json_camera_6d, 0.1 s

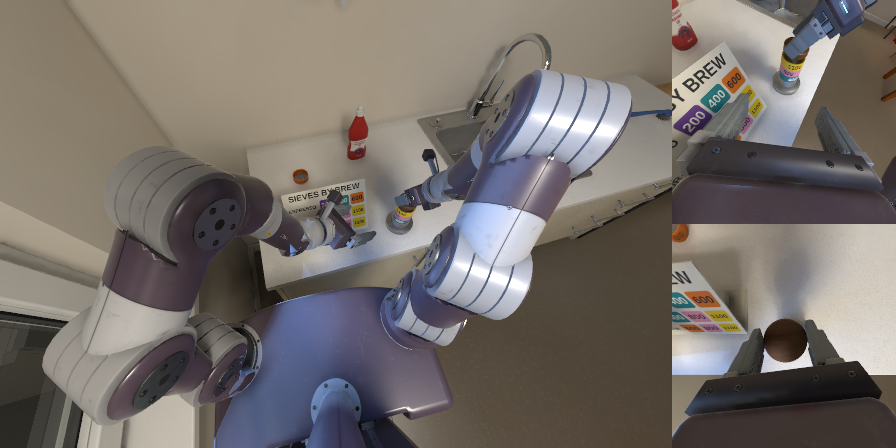R 218 -80 726, -20 4 98, 92 -34 20, 58. L 59 -4 653, 68 -14 72, 59 69 -42, 94. Camera 735, 0 -50 -87
{"right": {"position": [0.218, -0.080, 0.726], "rotation": [-0.344, -0.938, -0.031, 0.918, -0.343, 0.197], "gripper": 0.058}, "left": {"position": [0.059, -0.004, 0.653], "rotation": [0.440, -0.710, -0.550, 0.590, 0.690, -0.419], "gripper": 0.094}}

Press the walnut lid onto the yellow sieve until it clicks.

{"right": {"position": [0.219, -0.076, 0.734], "rotation": [-0.344, -0.938, -0.035, 0.919, -0.344, 0.191], "gripper": 0.048}, "left": {"position": [0.059, -0.004, 0.653], "rotation": [0.439, -0.710, -0.551, 0.590, 0.690, -0.419], "gripper": 0.094}}
